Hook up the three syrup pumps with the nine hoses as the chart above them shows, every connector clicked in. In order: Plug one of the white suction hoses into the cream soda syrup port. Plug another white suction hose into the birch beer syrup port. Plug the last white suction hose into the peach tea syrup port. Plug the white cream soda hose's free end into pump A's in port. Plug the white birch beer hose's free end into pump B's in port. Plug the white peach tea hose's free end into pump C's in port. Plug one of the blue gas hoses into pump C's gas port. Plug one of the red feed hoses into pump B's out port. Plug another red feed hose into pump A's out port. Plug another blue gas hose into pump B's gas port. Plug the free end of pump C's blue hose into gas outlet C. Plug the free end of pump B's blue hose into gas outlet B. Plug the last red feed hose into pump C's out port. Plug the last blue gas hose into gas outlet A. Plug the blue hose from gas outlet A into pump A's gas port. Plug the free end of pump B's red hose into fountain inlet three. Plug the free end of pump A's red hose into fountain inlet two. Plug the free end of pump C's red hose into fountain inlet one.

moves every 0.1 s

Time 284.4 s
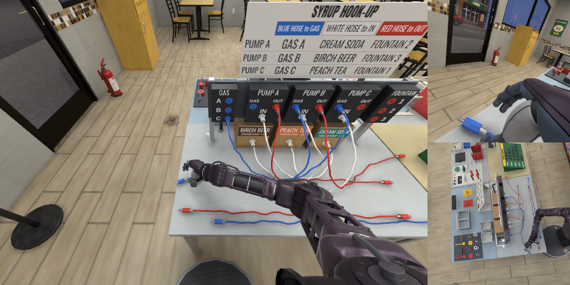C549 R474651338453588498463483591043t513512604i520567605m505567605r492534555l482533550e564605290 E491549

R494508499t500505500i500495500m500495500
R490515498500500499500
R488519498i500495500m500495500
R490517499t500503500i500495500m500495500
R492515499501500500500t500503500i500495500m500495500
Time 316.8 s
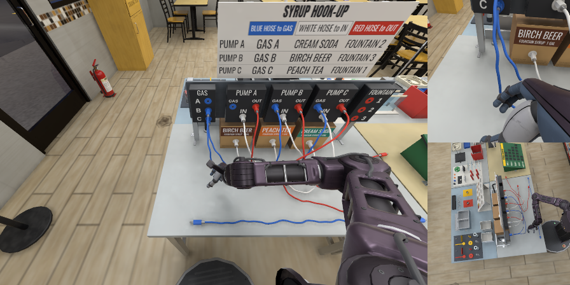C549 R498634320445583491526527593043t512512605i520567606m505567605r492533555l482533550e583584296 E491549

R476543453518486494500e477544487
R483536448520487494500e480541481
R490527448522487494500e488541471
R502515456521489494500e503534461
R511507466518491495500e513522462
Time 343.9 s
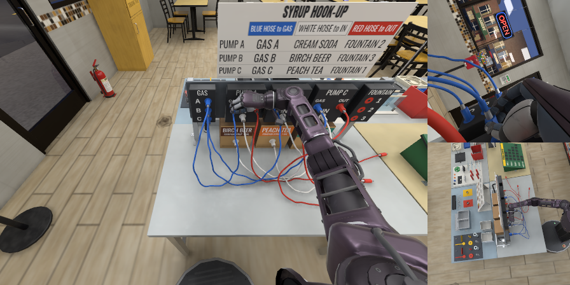C549 R522597377440571537420443480008t515529604i520550605m506550607r492535547l482535543e572583304 E491549

R501502509502498499500t500528486m498481489r500501499e494489509
R500503510502498500500e494487509
R501502512502499500500
R500502512502499500500t499525487i495483492m498480488
R500503512t500526487i495483493m499480489
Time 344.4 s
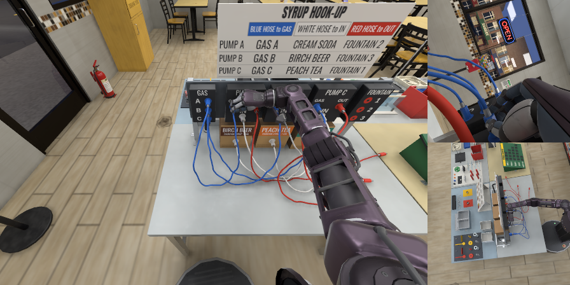C548 R523597380438570537421444475006t516532603i523552606m505550607r492536547l482535543e569579309 E491549

R499503509501499500500
R499504508502499499500e495489507
R500504508502499499500e497488507
R499504504500502499500e509498497
R497502498497505499500
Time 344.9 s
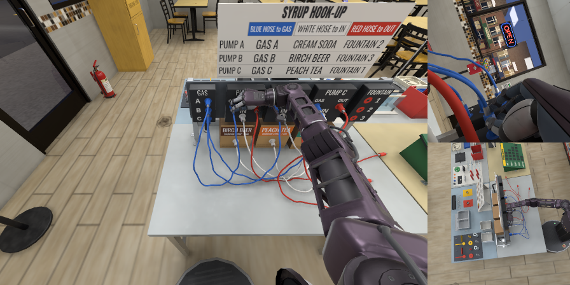C548 R523596381437569536422445470005t518534602i524554606m503550607r492536547l482535543e569575310 E491549

R497502496496505500500
R496501495497504500500
hold
R497501496
Rt501522489i495487495m501483491
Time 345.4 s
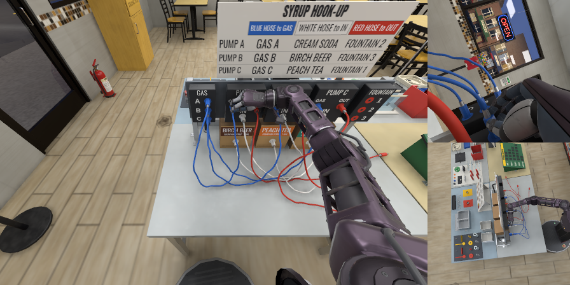C549 R522596378440570538420444477004t515533603i522550606m503549607r492536547l482535543e574578304 E491549

Rt501517493i496491497m501487493r500500501
Rt501513495i498495498m501489494l500500501
Rt500504499m500492496r500499502l500500502
Rt499497501i500500499m501498499r500499502l500499502
Ri500499500
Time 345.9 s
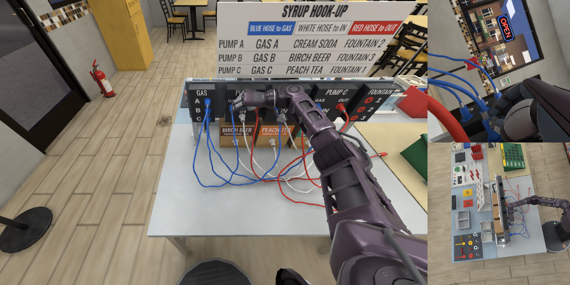C549 R522596378439570538421444477000t514537602i520548604m505541603r492535549l482534545e575578304 E491549

Rt499494501i500502500m500504501r500500502l500500501
Rt499487502i500509501m500514503l500500502
Rt499479502i501517501m501522503r500498503l500500503
Rt499480502i500517501m500521504r500498503
Rm500524503r500499503
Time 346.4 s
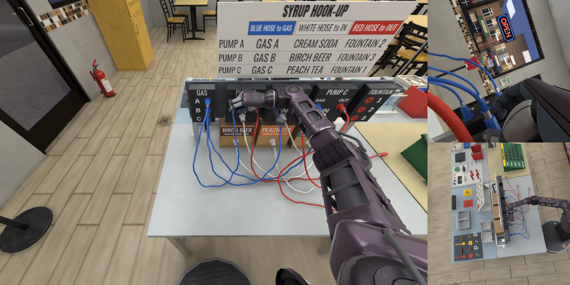C549 R522597378440570537420444477031t513517604i520563605m505559605r492533553l482534548e574578304 E491549

Rm500510500l500500501
Ri500501500m500503500r500500502l500500501
hold
R499499499r500500501l501499501
Rl501499501
hold
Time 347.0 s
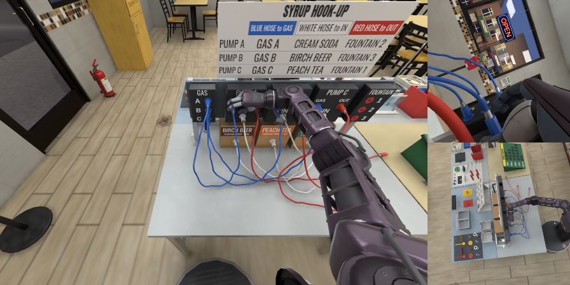C549 R522597378440571537420444478043t512511605i520567605m505567605r492533555l482533550e575578304 E491549

hold
R504494496
R511486491
R516475484500501500500
R517467475499503500500
R521468468499504499500
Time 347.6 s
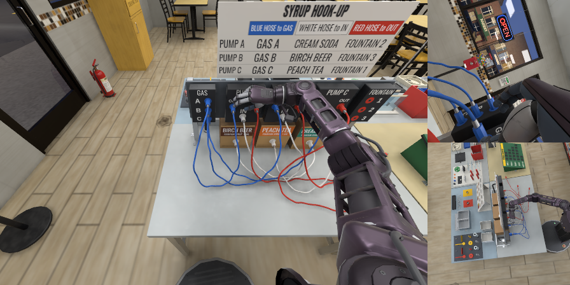C549 R528588372441571538420444480043t512511605i520567605m505567606r492533555l482533550e584577298 E491549

R529472463499505499500e546487463
R538481464498506499500e544484460
R545490467498506499500
R544497474498505499500
R539499479499504499500
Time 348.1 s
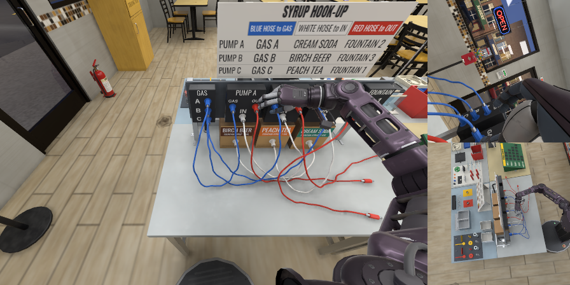C549 R547580357447573543417445489043t512511605i520567605m505567606r492533555l482533550e604570280 E491549

R527500486499503499500
R512500493
R502500499
hold
hold
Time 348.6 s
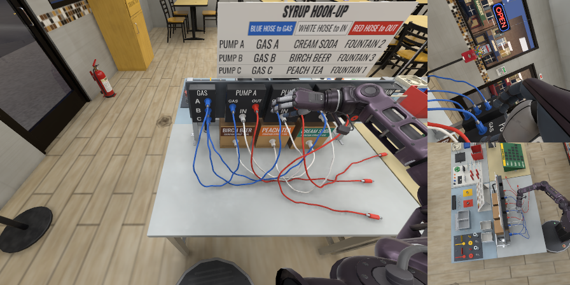C549 R554580353448574543416446492043t512511605i520567605m505567606r492533555l482533550e608568274 E491549

hold
hold
B500498500
B499494500
B498487500
B497480500
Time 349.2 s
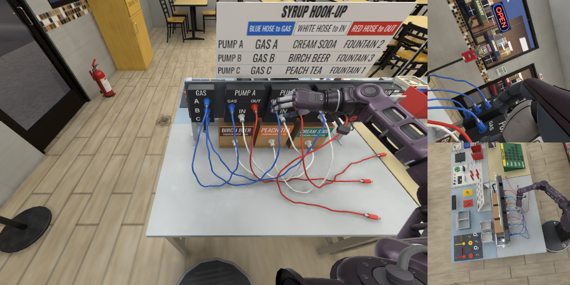C549 R555580353448574543416446492043t512511605i520567605m505567606r492533555l482533550e608568274 E491549

B496474500
B495468501
B495463501
B494457500
B493452500
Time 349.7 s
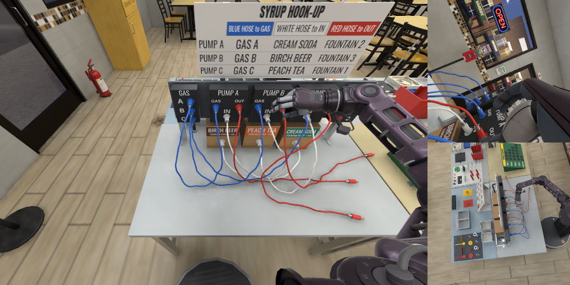C549 R555580353448574543416446492043t512511605i520567605m505567606r492533555l482533550e608568274 E491549

B493448501
B492444501
B491442500
B491439500
B491437501
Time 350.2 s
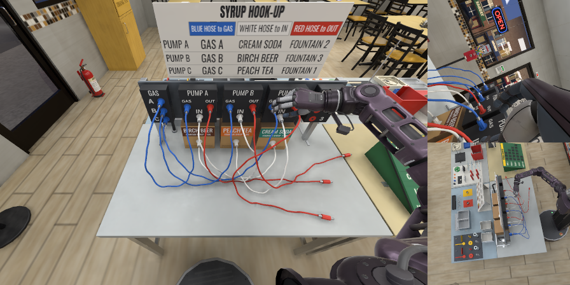C549 R555580353448574543416446492043t512511605i520567605m505567606r492533555l482533550e608568274 E491549

B491437501
B491436501
B491436500
B491437500
B491440500
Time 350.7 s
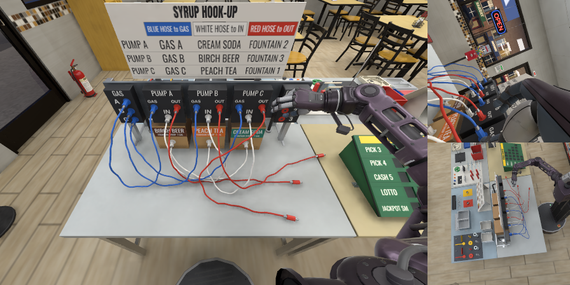C549 R554580353448574543416446492043t512511605i520567605m505567606r492533555l482533550e607568274 E491549

B492443501
B492447501
B493449501
B493454500
B494458500
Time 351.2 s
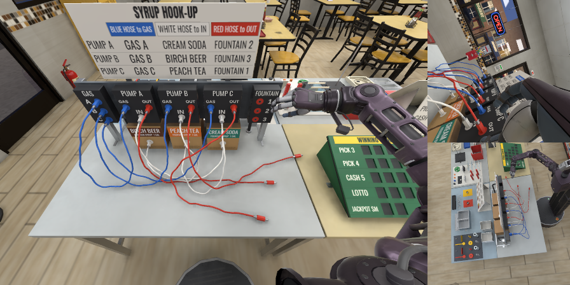C549 R554580353448574543416446492043t512511605i520567605m505567606r492533555l482533550e607568274 E491549

B495464500
B496470501
B497477500
R497499499 B497483500
B498489500
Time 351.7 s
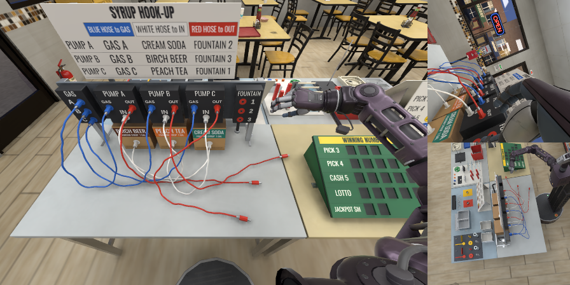C549 R554580353448574543416446492043t512511605i520567605m505567606r492533555l482533550e607568274 E491549

hold
hold
hold
hold
hold
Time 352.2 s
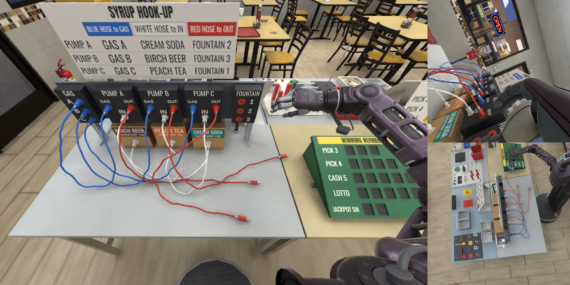C549 R554580353448574543416446492043t512511605i520567605m505567606r492533555l482533550e608567274 E491549

R501502500499501499500
R506511501495508493500
R512522503490515486500
R515530505487520482500
R514533507488522481500
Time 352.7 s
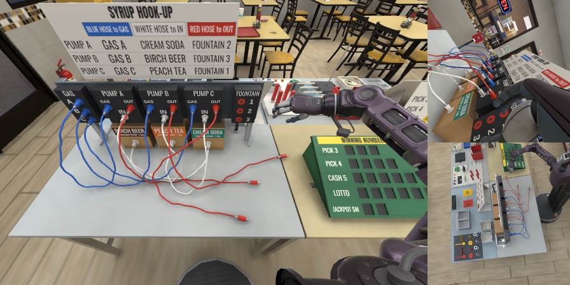C549 R559589354468585541409460513043t512511605i520567605m505567606r492533555l482533550e609565272 E491549

R514537509490524480500
R514539510492524481500
R516542510494526482500
R517545511497527483500
R518549511500529486500
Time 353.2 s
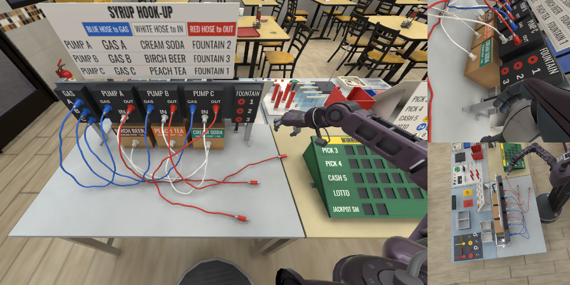C549 R569610359514594532417493556043t512511605i520567605m505567606r492533555l482533550e609565273 E491549

R518551512503529489500
R519553511505530494500
R518554510507531498500
R515553508509530503500
R511551506509528506500
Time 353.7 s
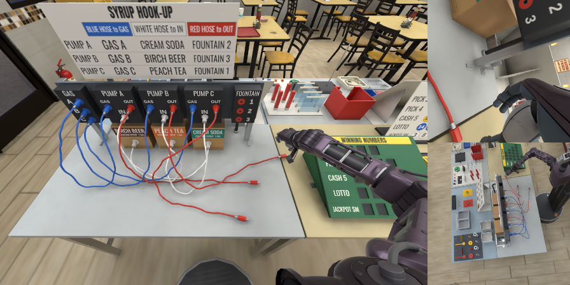C549 R579636365535590526455492589043t512511605i520567605m505567606r492533555l482533550e603579275 E491549

R507546503507522507500
R503536501505514505500
R501522500503507502500
hold
hold
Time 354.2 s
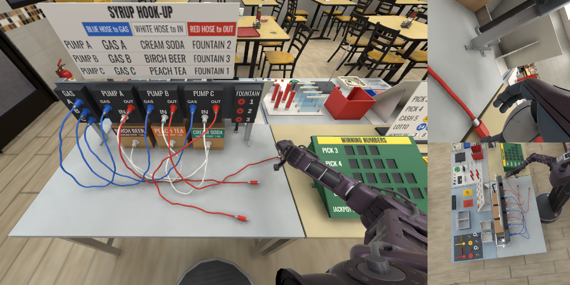C549 R581651366534591525477483596043t512511605i520567605m505567606r492533555l482533550e596592275 E491549

hold
hold
hold
R499499500
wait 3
R501507503500501500500t500505500i500495500m500495500
R504515506500503500500
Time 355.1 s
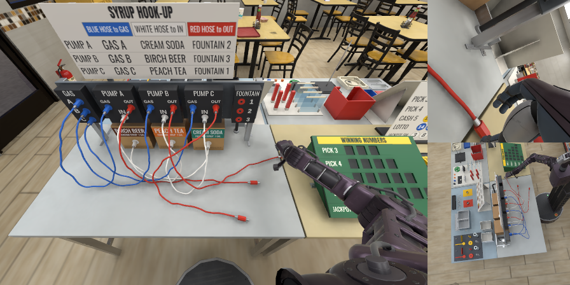C549 R582653367535591524478483596039t512513605i520565606m505565606r492533555l482533550e596592275 E491549

R505519506t500505500i500495500m500494500
R505518505500502500500t500505500i500494500m500494500
R504514503t500505500i500494500m500494500
R503511502t500505500i500494500m500494500
R501506501t500506500i500494500m500494500
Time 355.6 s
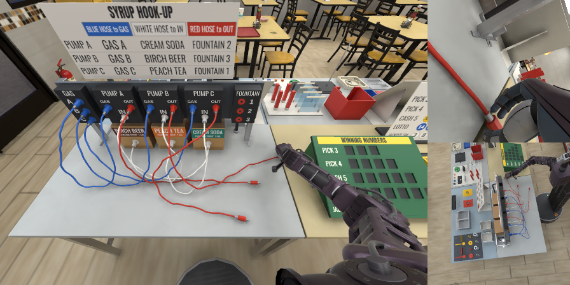C549 R584661369535591523480483597022t512521605i520556606m505555606r492533555l482533550e591597277 E491549

Rt500506500i500494500m500494500
Rt501506500i500494500m500494500
Rt501506500i500494500m500494500
Rt501502499i500494499m500499499
Rt501506498i499497499m500497498
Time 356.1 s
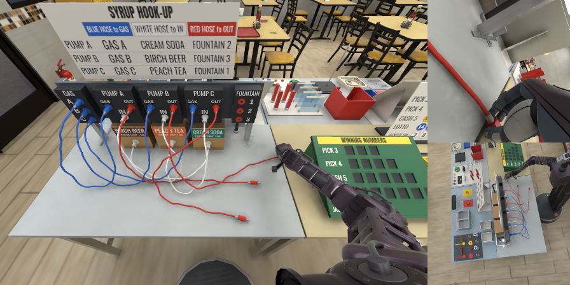C549 R584661369535591523480483596013t511524605i520548606m505551606r492533555l482533550e590597278 E491549

Rt502513496i499496498m500493497r500501499l500500499
Rt502517495i499495498m500492497r500500497l500500498
Rt502515496i499494498
R499493496l501500498
R500482490499498500500r500500498l501500498
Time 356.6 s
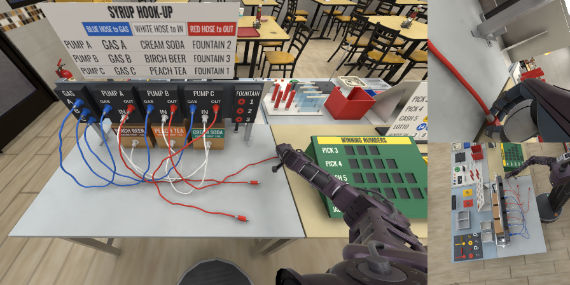C549 R584660369535591523480483597011t512526605i520549605m506551606r492533553l482533548e591597277 E491549

R497469485496492500500r500500498e528470491
R493460481492484501500t502515495i498493497m499491496r500500498l500500498
R483457482489478502500t502517495i498492497m499490496r500500498l500500498
R470459486489474504500t502518494m499490495r500500498
R459463491491472506500t502519493i498491497m500490495r500501498l500501498
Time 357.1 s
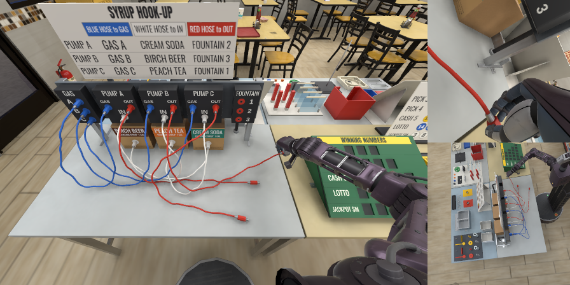C549 R576641361525595520450495587010t512526605i520549605m505550606r492533549l482533545e603579275 E491549

R452464494494471508500
R448465495496471509500
R447466495499472509500
R447466496502472510500r499501499l500501499
R448467497505472510500
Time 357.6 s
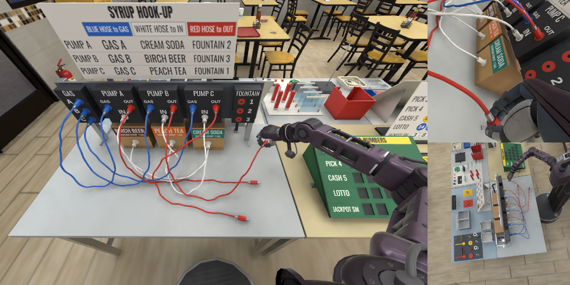C549 R550624359500597524417487554010t512526604i520549606m506550606r492535548l482535543e603572280 E491549

R450470498508472510500
R452471499511473509500
R460477505513474509500
R470485514514475507500t501519493r500501499
R481493522513480506500
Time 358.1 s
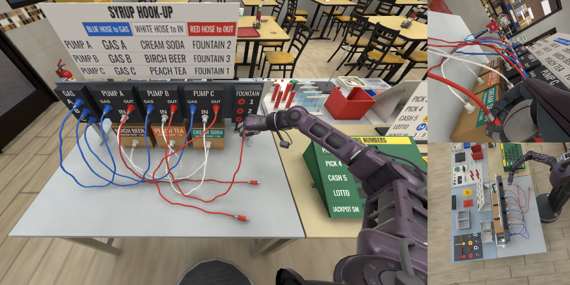C549 R530613363473589537405469507010t512526604i520549606m506550606r491535547l482535543e596578287 E491549

R491497527510487504500
R497500523506493502500
R499500512
hold
Rt501513496i499494498m499492497
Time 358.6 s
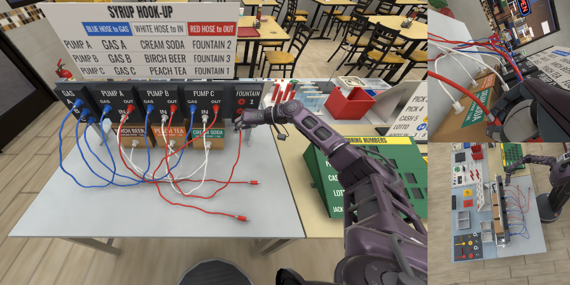C549 R529613370467585541406466496010t512526604i520549606m506550606r491536547l482535542e587581293 E491549

hold
hold
Rm499491496
R499499501499499500500
R499499504496498500500
R498498506495497500500
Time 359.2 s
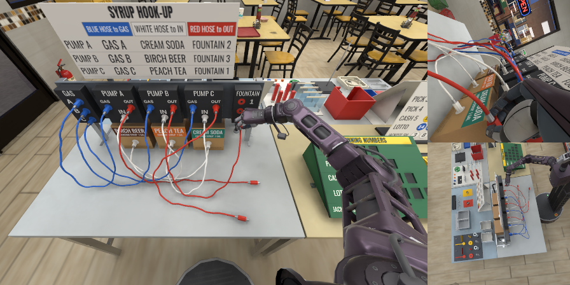C549 R529613371467586539406465496011t512526605i520549606m505550606r491536547l482535542e586581295 E491549

R498499506
R499499505
R500499504
R500498505
R499499507
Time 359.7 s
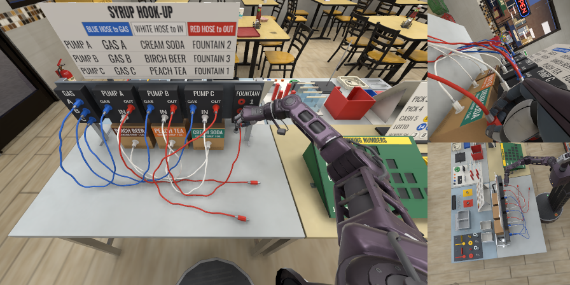C549 R529613374466587535406465495011t512526605i520549606m505551606r491536547l482535542e582580298 E491549

R499499507t501514495
Rt500516495i498492497m500490496
R500500503t500518494m499489495
Ri498491496m499489495
hold
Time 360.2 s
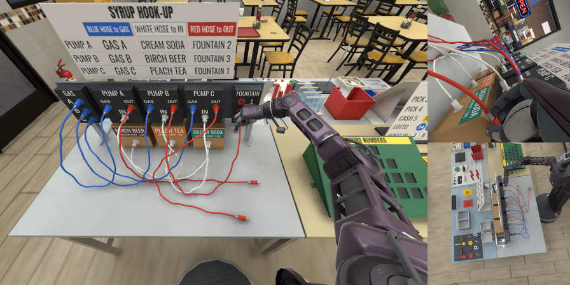C549 R529613375466587535406465495010t512527604i520549606m505551606r491536547l482535542e581580300 E491549

Rt501521492i498489496m500487494
R501500503501498500500t502530487i497485494m499483491
R502500505501496500500t502531485i497484493m499482490
R501499506501496500500
R500499508502497500500i495486494m496482490
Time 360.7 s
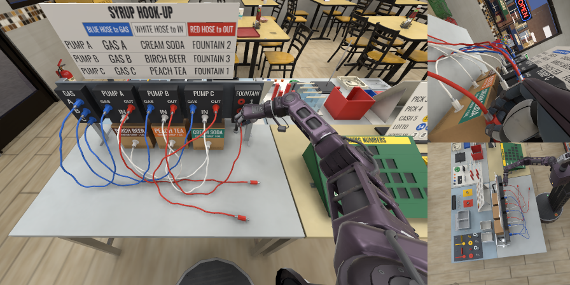C549 R529612376464587534407465491009t513527604i524547605m505550605r491536547l482535542e578580302 E491549

R500500509502497499500
R500501510502497499500
R501502511t500529486i494483492m499483491
R501502512501499500500t502530485
R502502511501498500500
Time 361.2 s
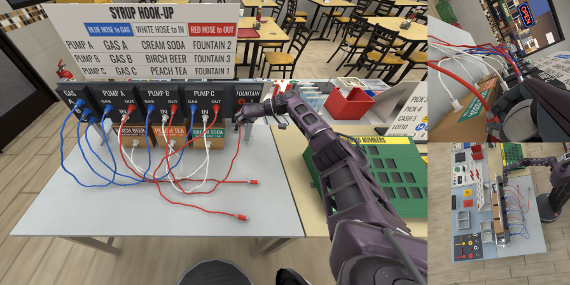C548 R530612378463586534407466485009t514530604i519552606m503550606r491536547l482535542e574578306 E491549

R502501512502499500500
R502501513502500500500
R502501512501500500500
R501501508500503500500
R500501503499507500500
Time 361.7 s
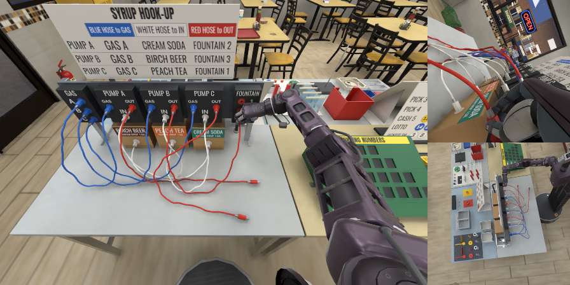C548 R530613379461586533408466480008t515531604i518554606m501551606r491536547l482535542e572578308 E491549

R499500500499507500500
R499500499499506500500
hold
R499500501
hold
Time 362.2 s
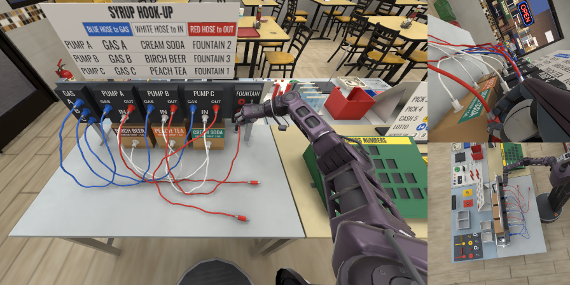C549 R529613377463586535407466487008t512530604i516552606m501550606r491536547l482535542e577580303 E491549

hold
Rt503516494i501489497m502491496
Rt500501500i501500500m500499500
Rt500498500i499502500m500502500
Rt499496500i498504500m499504500
Rt500490499i499510499m500510499r500500501l500499501
Rt500481499i501516498m502517499r500498505l500499502
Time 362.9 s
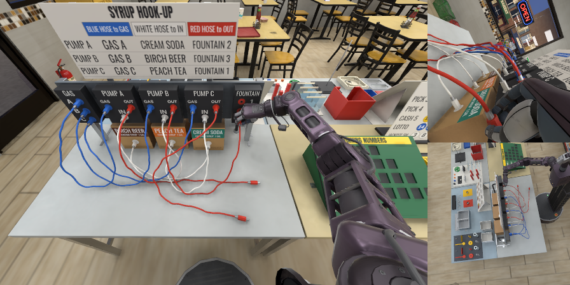C549 R529613377464586535407466488020t512524604i516558606m501556606r492536547l482535543e577580302 E491549

Rt500486500i502512499m503512500r500499504l500498505
Rt500493501i502505500m503506500l500499505
Ri502499500m502500500r500500502
Rm502500500l501500504
Ri501499500r500500502l501500504
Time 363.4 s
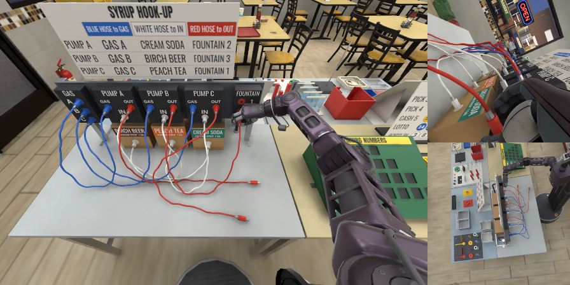C549 R529613377464586535407466488043t512511605i519567605m505567605r492534552l482533549e577580302 E491549

Rr500500502l501500504
R502493497l500500503e507494498
R506481492r500500502
R510475482499505499500
R509478468498513497500l500500499
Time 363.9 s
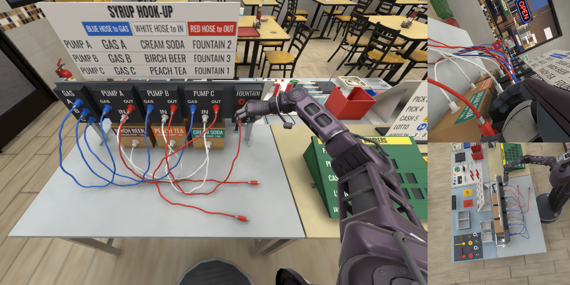C549 R533606372466587536406467493043t512511605i520567605m505567605r492534555l482533553e584577299 E491549

R507493458497522496500l500500498
R503512454497527496500
R500525459498527497500
R499527465498524498500l500500499
R498525470498522499500
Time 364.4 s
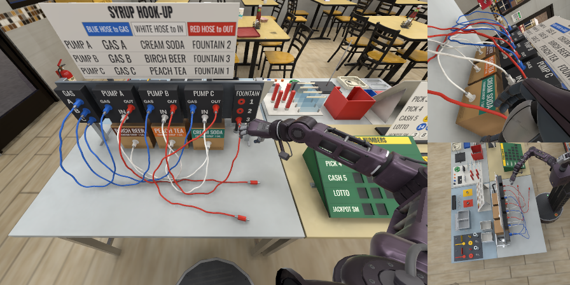C549 R535614353490590542410474535043t512511605i520567605m505567605r492534555l482533551e603572280 E491549

R498525472498523498500e506515480
R498526473499525498500e500528480
R500527475499528497500
R501526478500530497500
R501526479500531497500
